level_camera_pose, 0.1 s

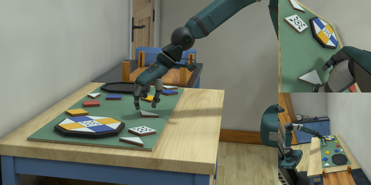R 27 362 1416, -8 98 16, -89 0 -45, 26, tips 15 19 125, 15 75 126, 6 44 74. Camera 408, 0 22 97, 100 -2 0
R507590604492598516411500455026t500500500i500500500m500500500

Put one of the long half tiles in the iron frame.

R507592604492598516411500455025t500499500
